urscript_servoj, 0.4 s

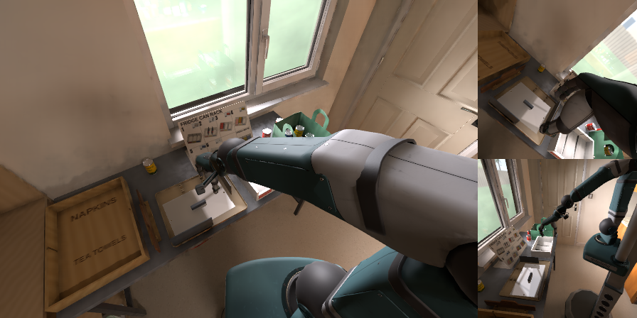R joints -38 -10 137 16 5, 364 257 1238, -3 4 -100, 83 56 0, 67, tips 15 6 124, 21 87 126, 4 89 125. Torso joints 805. Base. Head -1 50. Camera 17 171 1753, 64 -1 -77, -2 -100 0
servoj([-0.6568, -0.1770, 2.3943, 0.2776, 0.0852])
rq_move(77)
set_thumb([0.015, 0.006, 0.124])
set_index([0.021, 0.087, 0.126])
set_middle([0.004, 0.089, 0.125])
set_torso([0.805])
set_base([0.000, 0.000, 0.0000])
set_head([-0.0223, 0.8719])

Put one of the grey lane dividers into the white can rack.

servoj([-0.7234, 0.0849, 2.4552, -0.0580, 0.1974])
rq_move(160)
set_thumb([0.015, 0.022, 0.124])
set_index([0.021, 0.072, 0.126])
set_middle([0.004, 0.073, 0.125])
